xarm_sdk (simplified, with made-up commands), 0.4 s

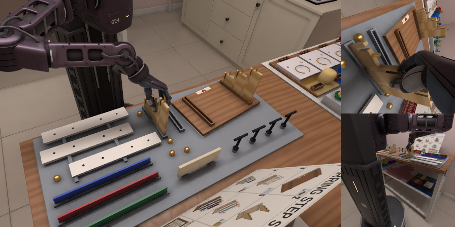R 462 -190 887, 41 -31 -86, 39 91 -14, 6, tips 14 35 105, 19 50 104, 3 58 105, -11 49 103, -24 60 92. Base. Camera 779 -597 1399, -38 59 -72, 79 60 8
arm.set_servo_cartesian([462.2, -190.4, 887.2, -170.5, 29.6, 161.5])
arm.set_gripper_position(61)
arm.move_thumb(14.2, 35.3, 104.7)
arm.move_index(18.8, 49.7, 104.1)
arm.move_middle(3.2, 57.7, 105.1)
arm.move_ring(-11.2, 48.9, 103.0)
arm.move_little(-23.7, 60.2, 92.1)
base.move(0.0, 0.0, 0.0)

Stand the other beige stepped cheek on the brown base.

arm.set_servo_cartesian([484.9, -159.0, 927.2, -170.6, 29.6, 163.3])
arm.set_gripper_position(0)
arm.move_thumb(18.7, 68.1, 85.7)
arm.move_index(15.7, 25.5, 91.0)
arm.move_middle(3.2, 57.6, 105.1)
arm.move_ring(-10.5, 43.1, 101.0)
arm.move_little(-23.5, 60.3, 92.1)
